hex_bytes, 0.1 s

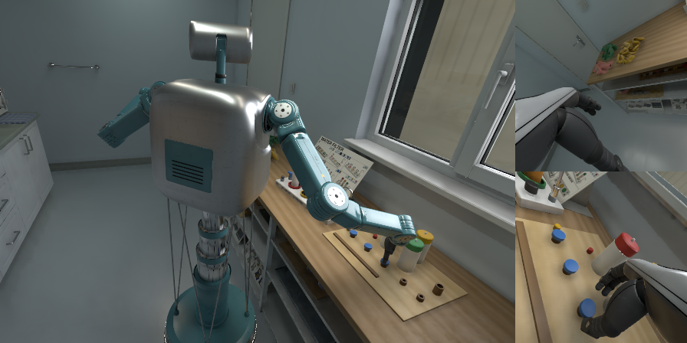R 550 678 774, 1 100 0, 59 0 80, 51, tips 15 13 125, 23 80 126, 6 80 126. L -449 460 1407, 0 100 0, -38 0 -92, 96, tips 15 12 123, 21 -106 124, 4 -106 125. Base. Camera 741, 4 43 90, 100 -8 0

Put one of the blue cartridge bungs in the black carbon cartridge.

7FA80083A80C8037FE79B7FE8158008007EC800800800800800800800800800800000800800800800800800800800800800800800
